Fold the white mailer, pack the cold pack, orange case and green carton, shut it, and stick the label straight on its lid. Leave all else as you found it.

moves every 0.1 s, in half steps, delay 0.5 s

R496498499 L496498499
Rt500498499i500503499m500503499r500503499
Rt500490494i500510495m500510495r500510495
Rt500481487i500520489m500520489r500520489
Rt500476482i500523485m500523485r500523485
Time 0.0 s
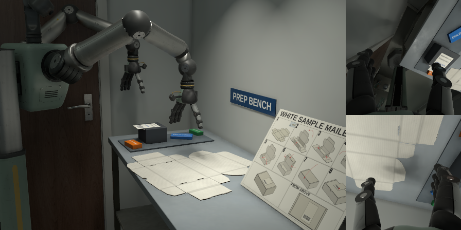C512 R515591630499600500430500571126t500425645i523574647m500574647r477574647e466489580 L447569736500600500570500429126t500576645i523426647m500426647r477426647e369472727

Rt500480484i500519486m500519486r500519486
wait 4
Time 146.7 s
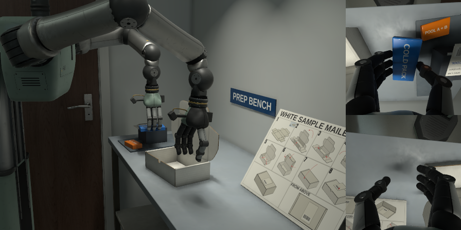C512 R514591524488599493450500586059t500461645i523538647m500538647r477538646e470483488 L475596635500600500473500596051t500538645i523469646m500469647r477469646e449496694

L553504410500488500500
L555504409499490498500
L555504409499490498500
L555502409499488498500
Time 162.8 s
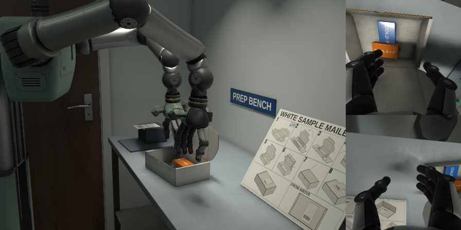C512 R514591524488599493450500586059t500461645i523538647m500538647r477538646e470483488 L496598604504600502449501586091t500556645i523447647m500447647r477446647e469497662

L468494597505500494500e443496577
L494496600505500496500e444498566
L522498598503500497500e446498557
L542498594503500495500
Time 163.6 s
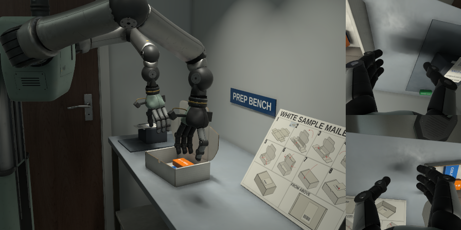C512 R514591524488599493450500586059t500461645i523538647m500538647r477538646e470483488 L484596642511599506449501586091t500556645i523447647m500447647r477446647e446494697

L549498590505500494500e486500510
L551498589505500494500e492504507
L552502591505500494500e497506503
L551504589505500494500
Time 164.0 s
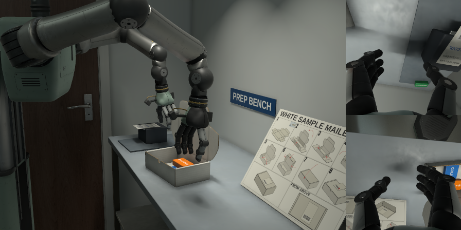C512 R514591524488599493450500586059t500461645i523538647m500538647r477538646e470483488 L495596662514599508449501586091t500556645i523447647m500447647r477446647e438496704

L552502591504500493500e502522501
L551502589502500493500
L549504590503500495500
L551504587505500494500
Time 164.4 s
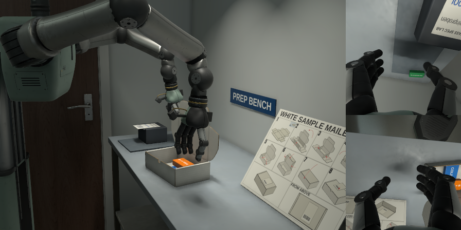C512 R514591525488599493450500586059t500461645i523538647m500538647r477538646e470483488 L507597682517598510449500586091t500556645i523447647m500447647r477446647e435496707

L547514584505500494500
L543532575505500494500
L529562548
L511582518
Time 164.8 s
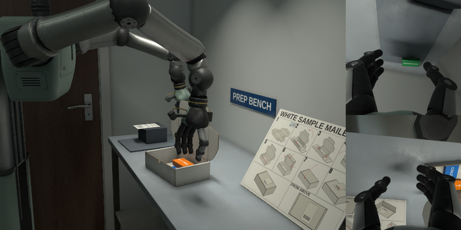C512 R514591525488599493450500586059t500461645i523538647m500538647r477538646e470483488 L519598702521597512449501586091t500556645i523447647m500447647r477446647e436500706

L498556501
L495518497
hold
hold
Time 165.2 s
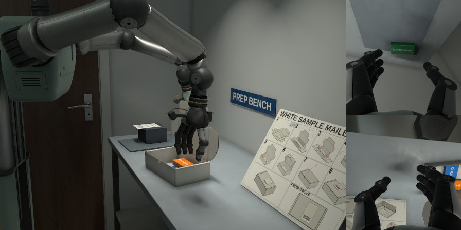C512 R514591525488599493450500586059t500461645i523538647m500538647r477538646e470483488 L528606718523596514449500586091t500556645i523447647m500447647r477446647e442506702

hold
hold
L507500458499524498500e509494495
L512504426499546498500e510490493
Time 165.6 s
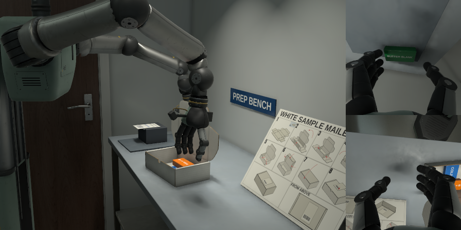C512 R514591525488599493450500586059t500461645i523538647m500538647r477538646e470483488 L528614719524596514449500586091t500556645i523447647m500447647r477446647e444510700

L508512441500536500500
L500522477
L497526497500502500500
L498520499t500498500i500501500m500501500r500501500
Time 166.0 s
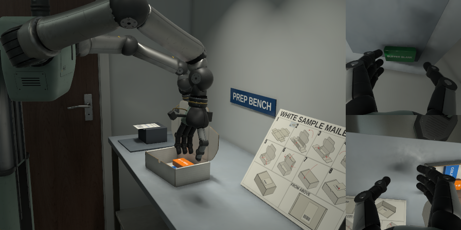C512 R514591525488599493450500586059t500461645i523538647m500538647r477538646e470483488 L529614713526596511459500591091t500556645i523447647m500447647r477446647e444510700

L496518499t500494501i500504500m500504500r500504500
Lt500493501
Li500505500m500504500r500504500
Li500505500m500504500r500504500
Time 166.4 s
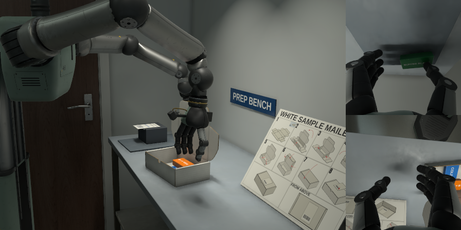C512 R514591524488599493450500586059t500461645i523538647m500538647r477538646e470483488 L530617708527596509470500595092t500556645i523447647m500447647r477446647e445510699

Li500505500m500504500r500504500
Lt500493501i500505500m500504500r500504500
Lt500492501i500505500m500504500r500504500
Lt500491501i500505500m500504500r500504500
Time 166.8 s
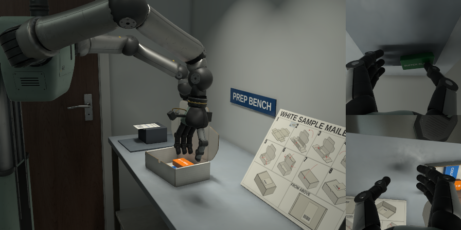C512 R514591524488599493450500586059t500461645i523538647m500538647r477538646e470483488 L530618708526596511470498595089t500557644i523450647m500450647r477450647e446511698

Lt500491501i500505500m500505500r500504500
Lt500490501i500505500m500505500r500505500
Lt500490501i500505500m500505500r500505500
Lt500490501i500505500m500505500r500505500
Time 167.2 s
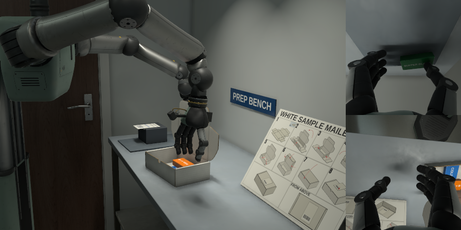C512 R514591524488599493450500586059t500461645i523538647m500538647r477538646e470483489 L530618708526596511470497595084t500556644i523456647m500455647r477454647e446511698

Lt500490501i500505500m500505500r500505500
Lt500490501i500505500m500505500r500505500
Lt500490501i500505500m500505500r500505500
Lt500490501i500505500m500505500r500505500
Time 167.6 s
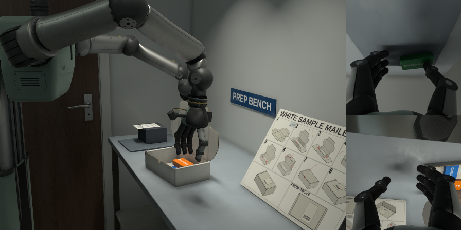C512 R514591524488599493450500586059t500461645i523538647m500538647r477538646e470483489 L530618708526596511470497595077t500555644i523462647m500460647r477459647e446511698

Li500505500m500506500r500505500
Lt500495501i500505500m500506500r500506500
Li500505500m500506500r500506500
Li500506500m500506500r500506500
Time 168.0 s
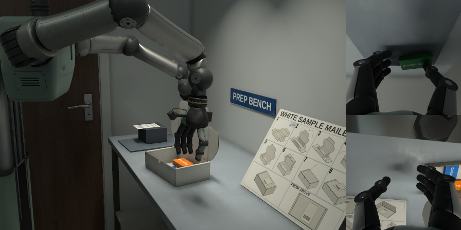C512 R514591524488599493450500586059t500461645i523538647m500538647r477538646e470483489 L530618709526596511470497595071t500554644i523467647m500466647r477465647e446511698

Li500505500m500506500r500506500
Li500505500m500506500r500506500
Li500506500m500506500r500506500
Li500505500m500506500r500506500
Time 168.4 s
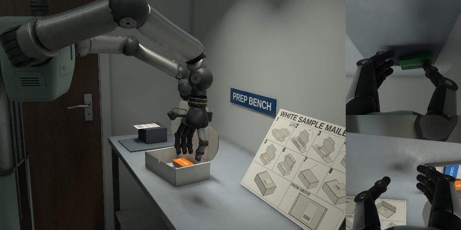C512 R514591524488599493450500586059t500461645i523538647m500538647r477538646e470483488 L530618709526596511470497595064t500554644i523473647m500472647r477471647e446511698

Li500506500m500506500r500506500
Li500506500m500506500r500506500
Li500506500m500506500r500506500
Li500506500m500506500r500506500
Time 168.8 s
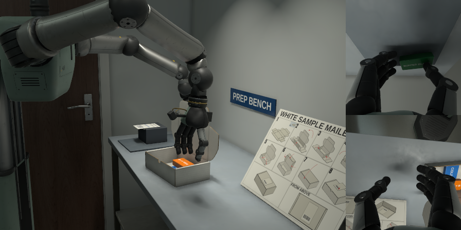C512 R514591524488599493450500586059t500461645i523538647m500538647r477538646e470483488 L530618708526596511470497595057t500555644i523480647m500480647r477479647e446511698

Li500506499m500501499r500506499
Li500506500r500506500
Li500505500r500506500
Li500505500r500505500
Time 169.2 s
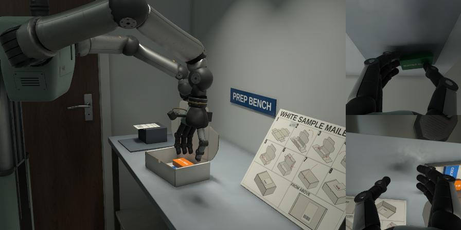C512 R514591524488599493450500586059t500461645i523538647m500538647r477538646e470483488 L530618708526596511470497595052t500555644i523487647m500486647r477486647e446511698

Lt500492501i500500499m500502499r500501499
Lt500488501i500501499m500503499r500501499
Lr500500499
Lt500488501m500503499r500501499
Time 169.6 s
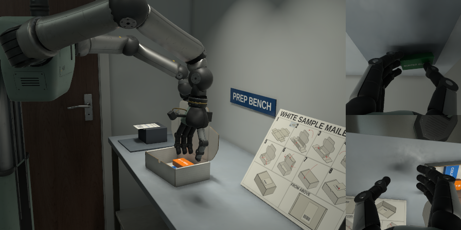C512 R514591524488599493450500586059t500461645i523538647m500538647r477538646e470483488 L530618708526596511470497595052t500555644i523493647m500486647r477492647e446511698

Lt500487501i500501499m500504499
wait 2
L497492497t500489501i500496501m500500501r500496501
L496474501494498500500t500495501i500477504m500483502r500477504
L498470515495486497500t500506501i500457503m500466502r500457503
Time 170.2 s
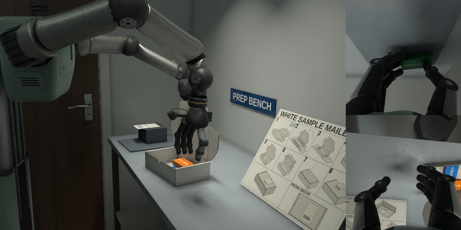C512 R514591524488599493450500586059t500461645i523538647m500538647r477538646e470483488 L530618709526596511470497595050t500554644i523495645m500486646r477495645e446511698

L497476526498474499500t500511500i500455500m500461500r500455500
L495488533498468501500m500472498
L499494532500468500500m500485498
L497498520500478500500
L499496504
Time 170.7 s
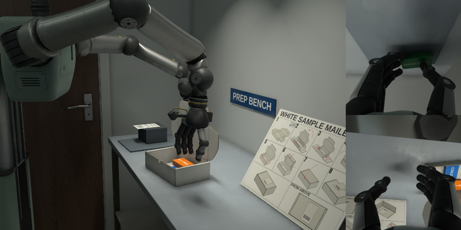C512 R514591525488599493450500586059t500461645i523538647m500538647r477538646e470483488 L531615709526596510468499595051t500547645i523484648m500479648r477483648e445509700

Li500498500
Li500499500
hold
hold
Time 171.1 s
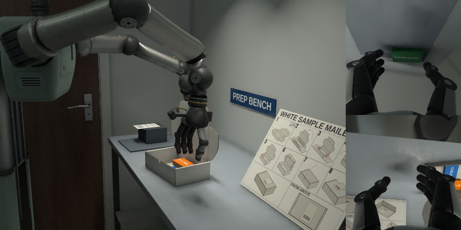C512 R514591525488599493450500586059t500461645i523538647m500538647r477538646e470483488 L530613716523596514447500585094t500557645i523446647m500445647r477445647e446510698

L498516499t500499500i500501500m500501500r500501500
L498534499t500497501
L498534499t500493501i500503500m500502500r500502500
L498522499t500501500i500499500m500499500r500499500
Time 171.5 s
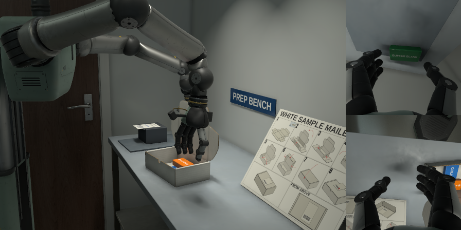C512 R514591525488599493450500586059t500461645i523538647m500538647r477538646e470483488 L530613716523596514447500585094t500557645i523444647m500445647r477444647e446510698

Lt500498500i500501500m500501500r500501500
Lt500502500
hold
L498498499t500500499i500501500
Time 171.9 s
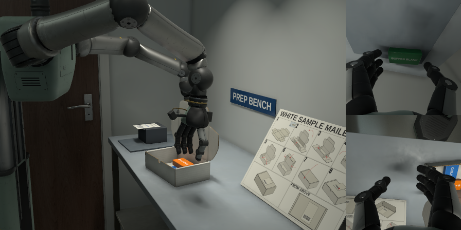C512 R514591525488599493450500586059t500461645i523538647m500538647r477538646e470483488 L530618716523596514447500585093t500556645i523445647m500445647r477445647e447514697

Lt500496500i500504500m500504500r500504500
Li500505500
Li500505500m500504500r500504500
Lt500498500i500505500m500504500r500505500
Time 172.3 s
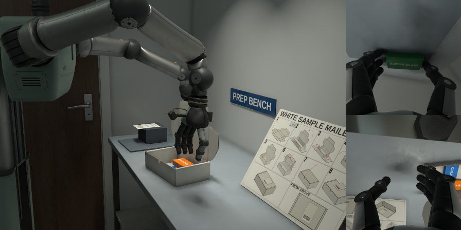C512 R514591525488599493450500586059t500461645i523538647m500538647r477538646e470483488 L530620717523596514447500585091t500554645i523446647m500446647r477446647e447514697

Lt500498500i500505500m500504500r500505500
Lt500498500i500505500m500505500r500505500
Lt500497500i500505500m500505500r500505500
Lt500496500i500505500m500505500r500505500
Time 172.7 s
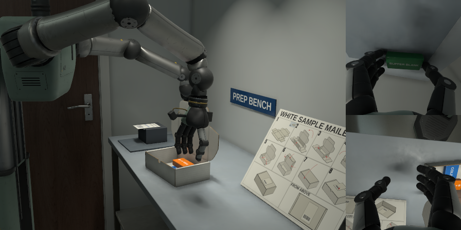C512 R514591525488599493450500586059t500461645i523538647m500538647r477538646e470483488 L530620717523596514447500585085t500552645i523450647m500450647r477449647e448515696

Lt500501500i500499500m500505500r500505500
Li500499500m500499500r500505500
Lm500499500r500505500
Lt500496500i500501500m500501500r500500499
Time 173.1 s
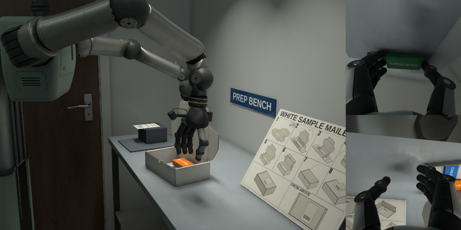C512 R514591525488599493450500586059t500461645i523538647m500538647r477538646e470483488 L530620717523596514447500585079t500551645i523455647m500454647r477455647e447515697

Lt500492500i500503500m500503500r500501500
Lt500490500i500504500m500504500r500502500
Lr500503500
Li500505500m500505500r500505500
Lm500506500
Lr500504500
Lr500503500
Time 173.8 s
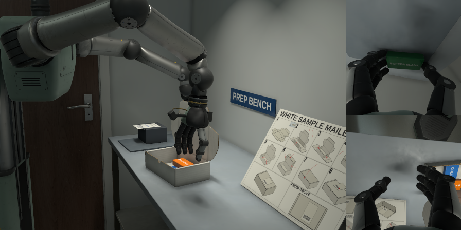C512 R514591525488599493450500586059t500461645i523538647m500538647r477538646e470483488 L530620717523596514447500585076t500549645i523456647m500456647r477459647e447515697

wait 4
L497496497
hold
hold
hold
L497482497
L497462497
L498430499e493460510
Re504506505 L494404495e487446514
L480408473e475448522
L464430448
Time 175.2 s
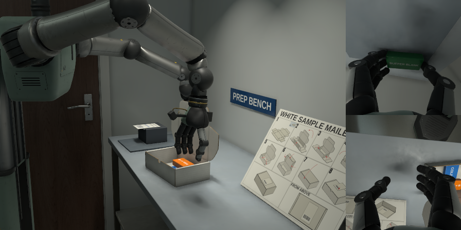C512 R514591525488599493450500586059t500461645i523538647m500538647r477538646e470483488 L530620717523596514447500585075t500549645i523456647m500456647r477460647e447514697

L447464426499502504500
L441480413497502505500
L438492408
L437492406497500503500e488494508
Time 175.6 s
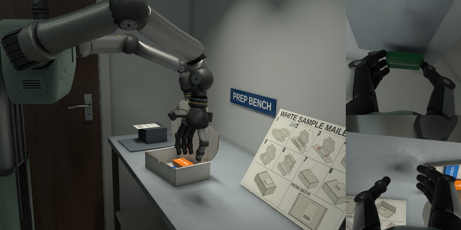C512 R514590525488599493450500586059t500461645i523538647m500538647r477538646e470483488 L529602714524596514447501585075t500549645i523456647m500456647r477460647e442503702

L437492406497500505500e496490501
L438492408497500505500e503492497
L437494406497500505500e510496493
L438494408497500505500e516498489
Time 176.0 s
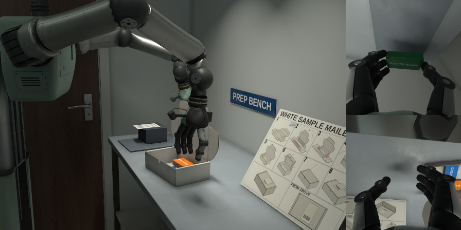C512 R514591525488599493450500586059t500461645i523538647m500538647r477538646e470483488 L519597700522597513448500585075t500549645i523456647m500456647r477460647e435500707

L438498408497502505500e521498486
L437498406e526498482
L437498406497500505500e533492476
L438498408497500505500
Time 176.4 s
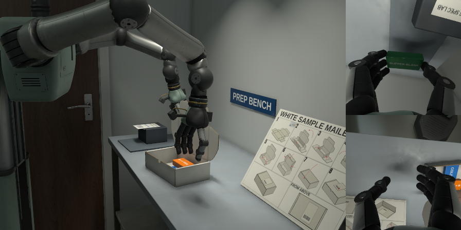C512 R514591525488599493450500586059t500461645i523538647m500538647r477538646e470483488 L504596677519597512447500585075t500549645i523456647m500456647r477460647e434498707

L437498406497500505500
L437498406e552480451
L443500404497500503500e559472437
L454500401497502505500e563484430
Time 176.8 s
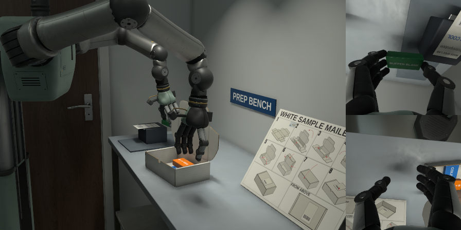C512 R514591525488599493450500586059t500461645i523538647m500538647r477538646e470483488 L492596660517598511448500585075t500549645i523456647m500456647r477460647e439497704

L483502399497502505500e564498421
L516502397497500505500e563502411
L537504398497500505500e558506406
L543504398497500503500e549510404
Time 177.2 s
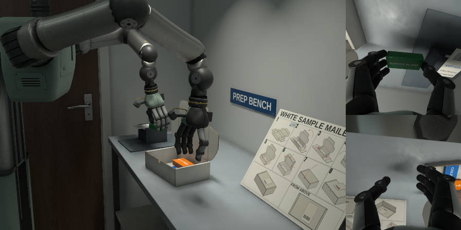C512 R514591525488599493450500586059t500461645i523538647m500538647r477538646e470483488 L478596637515599509448500585075t500549645i523456647m500456647r477460647e449494694

L543504398497500503500e541512411
L542504400497500503500e534512409
L542502402497500503500e528508402
L544502402e520492398
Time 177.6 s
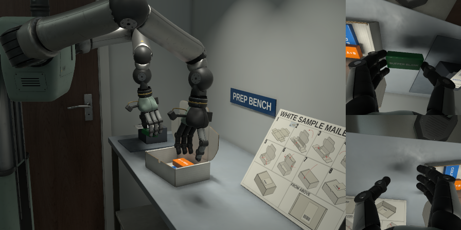C512 R514591524488599493450500586059t500461645i523538647m500538647r477538646e470483488 L478597618511599507449500586075t500549645i523456647m500456647r477460647e463494674

L544504400496502501500e514494392
L540504409496502501500e509506408
L524502445
hold
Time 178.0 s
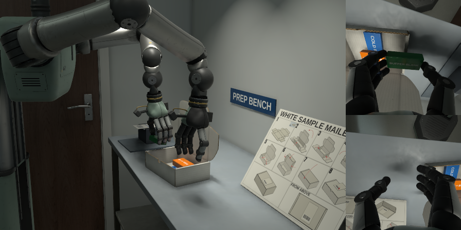C512 R514591524488599493450500586059t500461645i523538647m500538647r477538646e470483488 L488598595508599506449499586075t500549645i523456647m500456647r477460647e471495653

L499498502
hold
L497504503
L496532501
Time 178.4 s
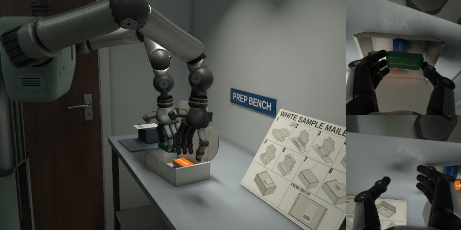C512 R514591524488599493450500586059t500461645i523538647m500538647r477538646e470483488 L497599575507600504449500586075t500549645i523456647m500456647r477460647e473495635

L496562501501500502500
L496566501
L497552503
L497534503
